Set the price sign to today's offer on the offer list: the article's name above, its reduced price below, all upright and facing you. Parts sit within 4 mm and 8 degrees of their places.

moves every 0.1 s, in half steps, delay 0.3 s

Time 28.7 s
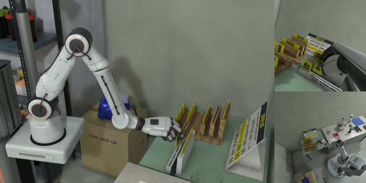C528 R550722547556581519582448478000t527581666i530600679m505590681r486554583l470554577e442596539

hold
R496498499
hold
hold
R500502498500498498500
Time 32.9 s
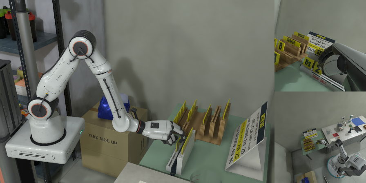C528 R549725547555581520583449478005t527582665i530613679m507604679r486554583l470554577e444598538

R537478588
R539492593500500502500
R537496594
R538496596
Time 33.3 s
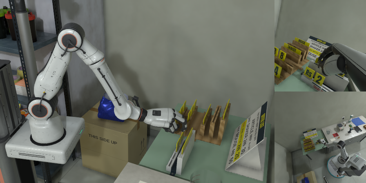C528 R551713553554581521584450478004t527582665i530613679m506603678r486554583l470554577e434592542

R537496594500498500500
R539496593
R540494595502500500500
R537496594
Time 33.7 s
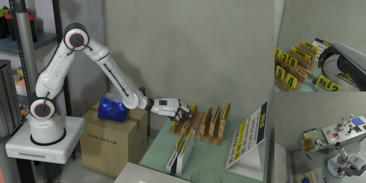C528 R561711576553582521584451478004t527582665i530613679m506603678r486554583l470554577e438595551

R537494594500500500500
R537496592
R539494593502500500500
R537496592502500500500
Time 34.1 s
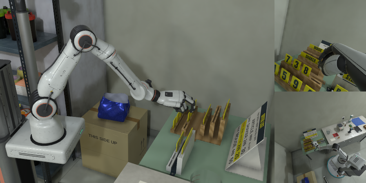C528 R569711595552583522585452478004t527582665i530613679m506603678r486554583l470554577e443600560

R539494593
R537496592500498500500
R534506584
R530520572
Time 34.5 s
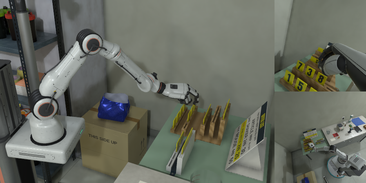C528 R578711618551583522586454478004t527582665i530613679m506603678r486554583l470554577e448607569

R518538544
R508548513502500498500
R501546496
R499538494
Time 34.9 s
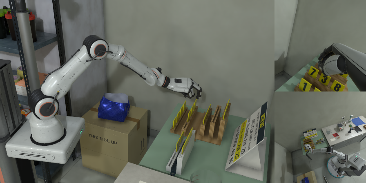C528 R586713638550584522587455478004t527582665i530613679m506603678r486554583l470554577e453617579

R499532496
R501530496
R505518493
R505508493
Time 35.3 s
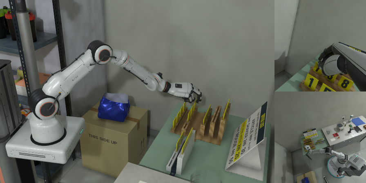C528 R587722640550584523586454478004t527582665i530613679m506603678r486554583l470554577e457624581

hold
hold
hold
hold
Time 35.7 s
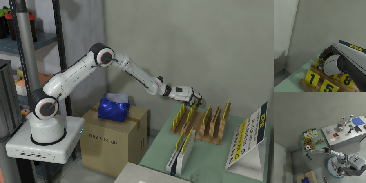C528 R588727639550583523586454478004t527582665i530613679m506603678r486554583l470554577e459627582

hold
R500496498
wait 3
Rt499501499i501493500m499495501
Ri501494501
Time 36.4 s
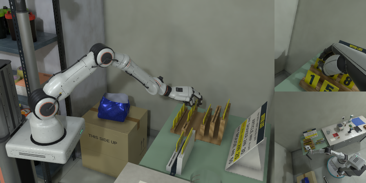C528 R589727639550583523586454478004t527582665i530613679m506603678r486554583l470554577e459627582

Ri500494501m499495501
Rt499501499i500493500m500495501
Ri500492499m500495501
Rt500501500i500491499m500494500
Ri499491499m500493499
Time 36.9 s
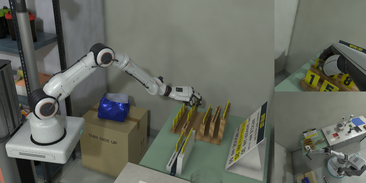C528 R589727639550583523586454478000t527582664i530606679m505597680r486554583l470554577e459627582

Rt501502500m500492499
Rt501503500m501492499
Rt501505499m501492498
hold
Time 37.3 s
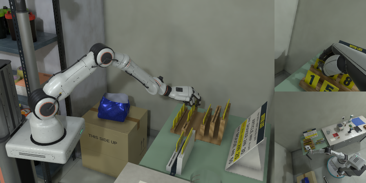C528 R589727639550583523586454478000t527581665i531601679m505592680r486554583l470554577e459627582

hold
R496490499
R496478499
R498464498
R498456498
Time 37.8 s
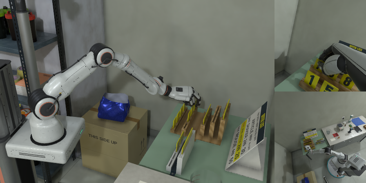C528 R589727639550583523586454478000t527581667i530601679m505590681r486554583l470554577e459627582

R498442498
R497428496
R489418481
R478422461
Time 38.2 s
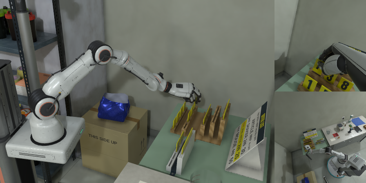C528 R588719639550583523586454478000t528581667i530601679m506590681r486554583l470554577e457624581

R466446432500502500500
R459478407498502498500
R453498396
R451504396
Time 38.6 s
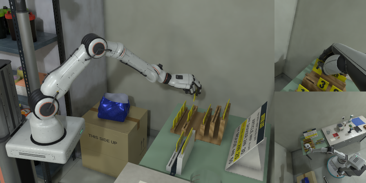C528 R586703633551583523586454478000t528581667i530601679m506589681r486554583l470554577e451613576

R451504396500500500500
R451504398498500498500
R451506396
R451506396
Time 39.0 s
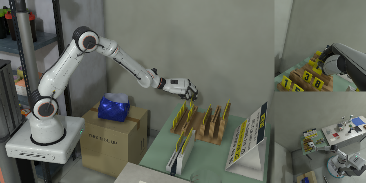C528 R577702614552583522585452478000t528581667i530601679m506589681r486554583l470554577e444602566

R451506396498502500500
R451504396
R451504398
R451504398500500498500
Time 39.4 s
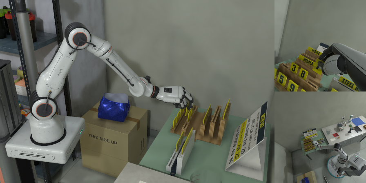C528 R566704590553582521584451478000t528581667i530601679m506589681r486554583l470554577e437595556

R451506398
R451506398
R451504398498502500500
R452506400498502498500
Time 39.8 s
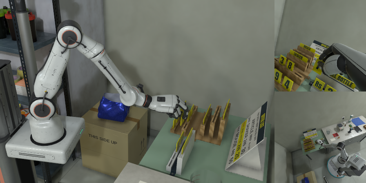C528 R556704568555581520583449478000t528581667i530601679m506589681r486554583l470554577e431591547

R456514403
R461528411
R481550438
R497568466
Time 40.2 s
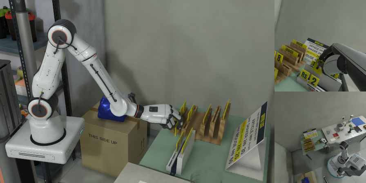C528 R547706546556581519582447479000t528581667i530601679m506589681r486554583l470554577e425588540

R506568485
R507556493
R504536497
R500522498
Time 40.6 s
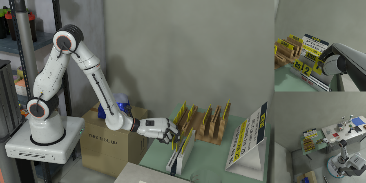C528 R543715535556581519583448479000t528581667i530601679m506589681r486554583l470554577e433591533

R500510498
R500504498
hold
hold
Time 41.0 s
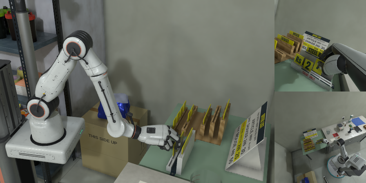C528 R545725534556581519583448479000t528581667i530601679m506589681r486554584l470554577e442597531

hold
hold
R498500500
hold
R498500500500500498500
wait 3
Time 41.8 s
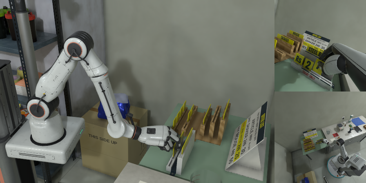C528 R545726534556581518583448478000t528581667i530601679m506589681r486554584l470554577e443597531

R496502501498494498500
R492506499498490498500
R494506497498494498500
R496504499500498498500
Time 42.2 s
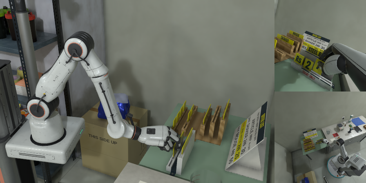C528 R545726534556580518582447479000t528581667i530601679m506589681r486554584l470554577e443598531

R498506500
R498508500
R498508500
R498508500
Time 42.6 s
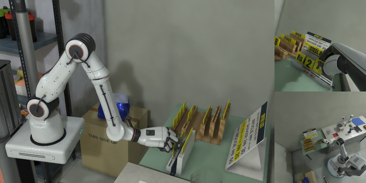C528 R544727534557580520582446483000t528581667i530601679m506589681r486554584l470554577e445599529

R498510498
R498512498500500502500
R500512498503500504500
R502508498503500506500
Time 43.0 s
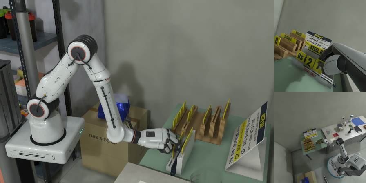C528 R544729534557580520582446483000t528581667i530601679m506589681r486554584l470554577e447601529

hold
hold
R496500501
hold
